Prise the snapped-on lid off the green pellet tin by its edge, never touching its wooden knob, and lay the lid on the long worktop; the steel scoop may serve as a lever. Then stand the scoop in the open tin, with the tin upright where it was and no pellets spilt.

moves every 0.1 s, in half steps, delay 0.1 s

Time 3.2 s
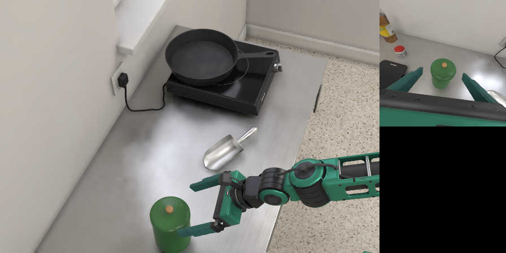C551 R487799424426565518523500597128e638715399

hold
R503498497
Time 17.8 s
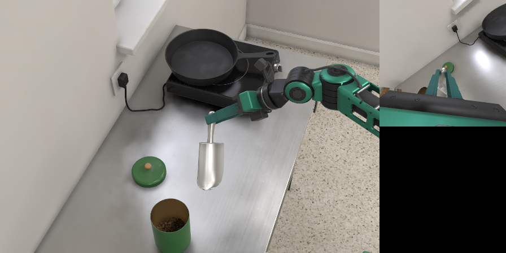C551 R500771475423562515557556561021e632715397

R427444409540464503500
R426448407540464503500
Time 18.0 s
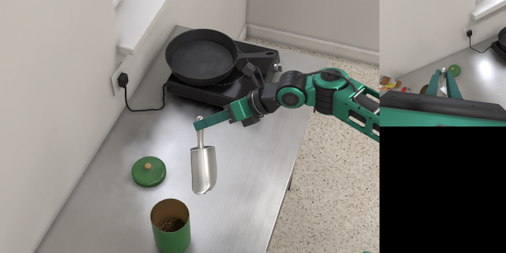C551 R492765466421559513547546576021e633715396

R425452404540464503500
R426460407539468502500
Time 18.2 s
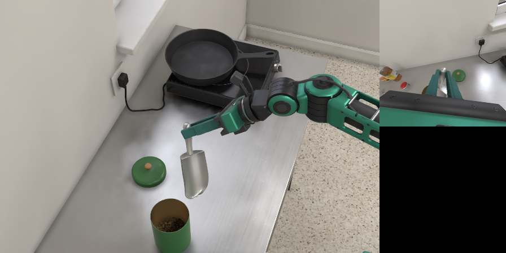C551 R483760455419557511535533588021e633715395

R432470414536472503500
R436476420531474503500
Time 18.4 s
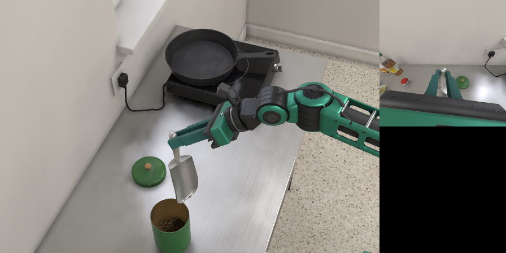C551 R476757446417555510525520595021e631715395

R447486429525480503500
R462492448514488502500
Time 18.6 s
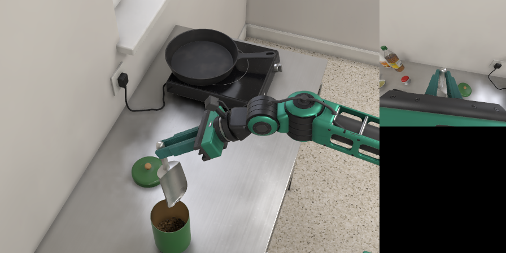C551 R469756438416553509517511598021e628715394

R476494465508494502500
R491496485
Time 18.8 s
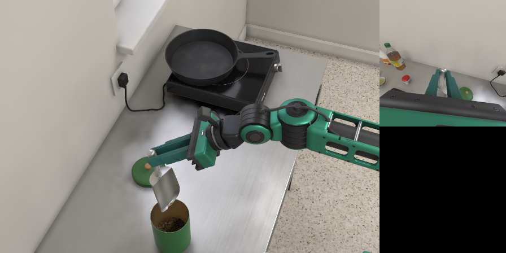C551 R466756434415553508515508599021e627715394

hold
hold
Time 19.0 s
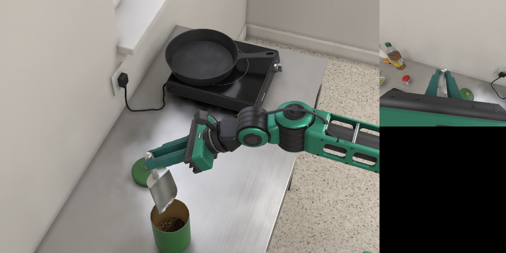C551 R466755434415553508514507599021e627715394

R503498499
R503498499
R503506499
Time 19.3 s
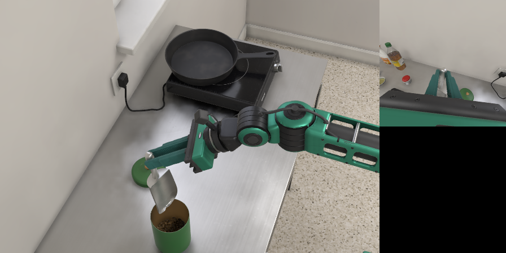C551 R466756434415553508514508599021e626715394

R503518499502502501500
R502538501501506503500
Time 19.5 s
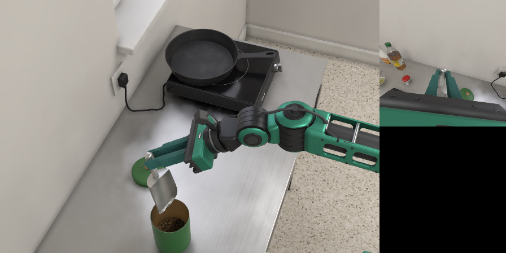C551 R466757434415553509515507599021e626715394

R502554501501508503500
R504570502
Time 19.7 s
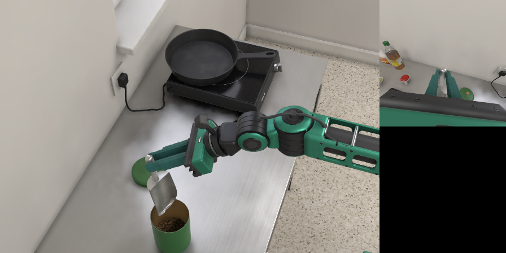C551 R466762434415552511517507598021e627715394

R503576499502502501500
R503574499
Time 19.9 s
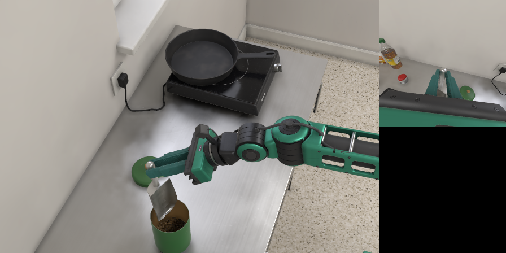C551 R466770434415551512518507598021e626715394

R503570497
R505558498
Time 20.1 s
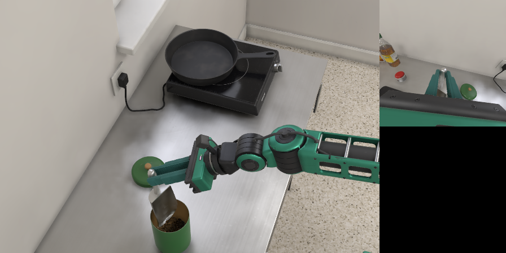C551 R466778434415551513519506598021e624716394

R506546496
R506532496
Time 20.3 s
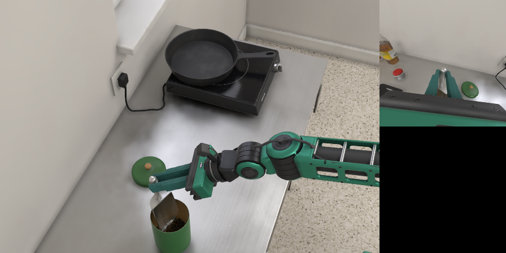C551 R466785434415551513518506598021e622716394

R506522496
R507520494
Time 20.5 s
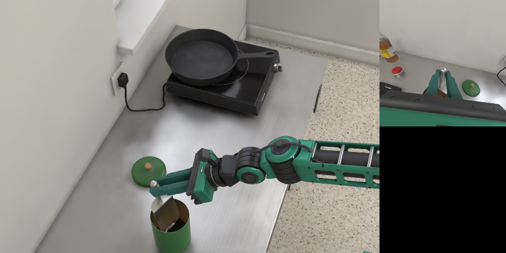C551 R466788434415551513518506598021e622716394

R505516494
R504514495
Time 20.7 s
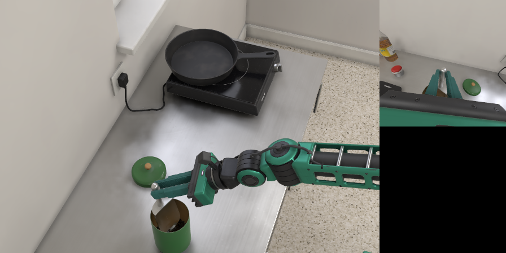C551 R467790434415551513518506598021e621716394

R506514496
R506510496
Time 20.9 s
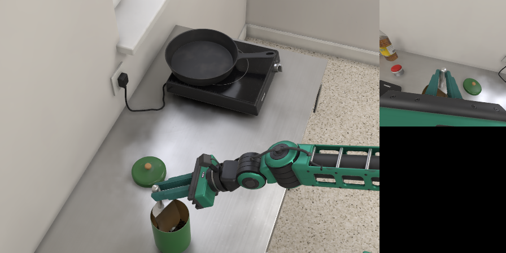C551 R467792433415551513519506598021e621716394

R503508497
hold
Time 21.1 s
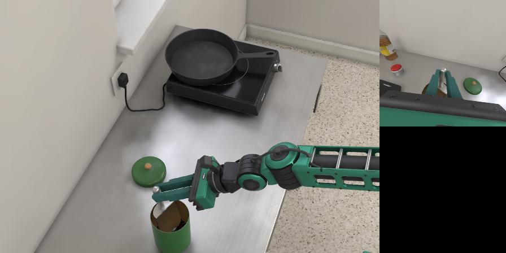C551 R467793433415550513519506598021e621716394

hold
hold
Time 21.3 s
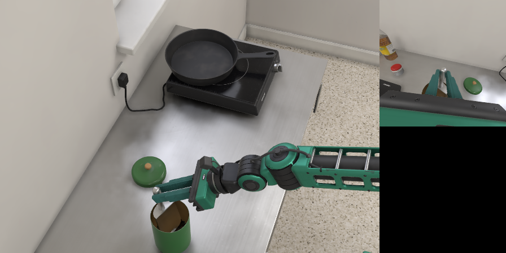C551 R467793433415551513518506598021e621716394

R503498499500500500500
hold
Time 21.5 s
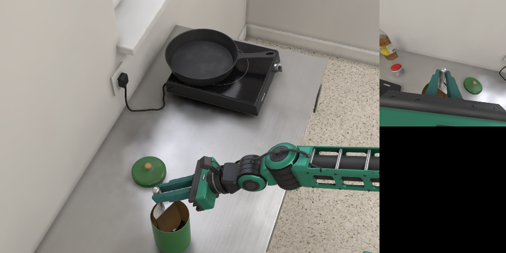C551 R467793433415551513518506598021e621716394

hold
hold
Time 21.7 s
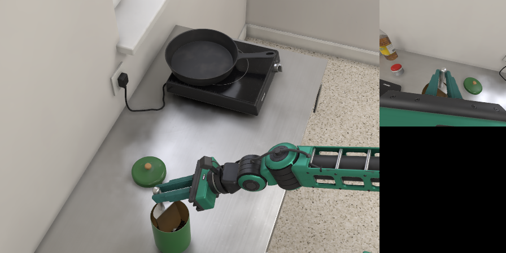C551 R467793433415551513518507598021e621716394

hold
hold
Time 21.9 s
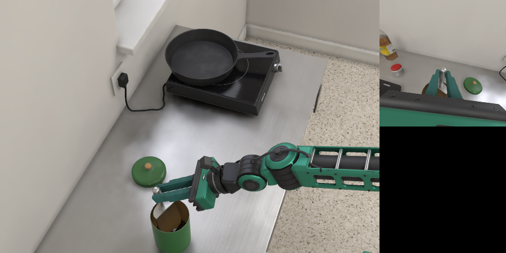C551 R467793433415551513518507598021e621716394

hold
hold
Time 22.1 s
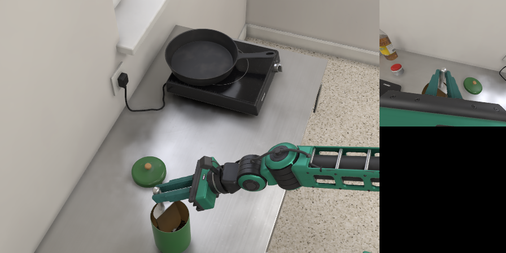C551 R467793433415551513518507598021e621716394

R503498499500500500525
hold
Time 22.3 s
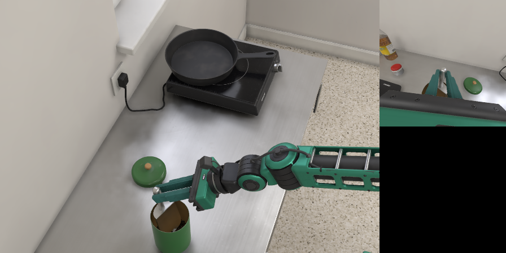C551 R467793433415551513518507598021e621716394

hold
hold
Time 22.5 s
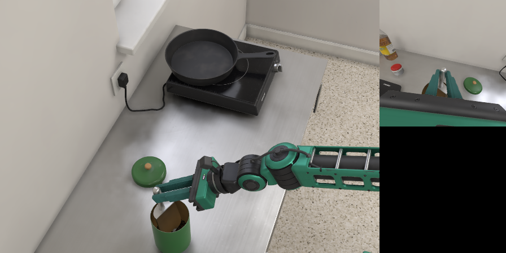C551 R467793433415551513518507598021e621716394

hold
hold
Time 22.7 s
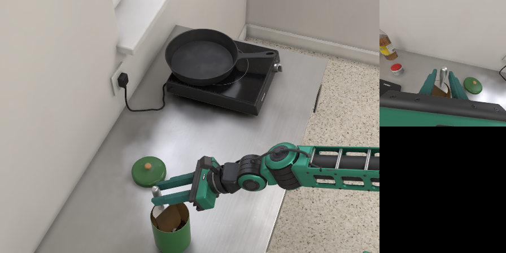C551 R467793433415551513518507598046e621716394

R503496497
R511492496
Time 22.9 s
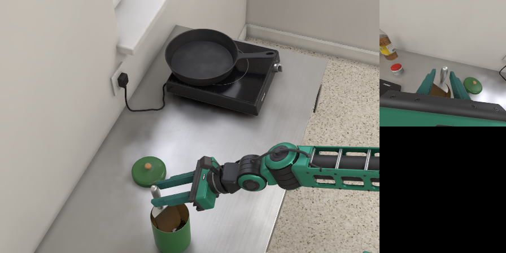C551 R467793433415551513518507598046e621716394

R522484495500500500505
R536470493
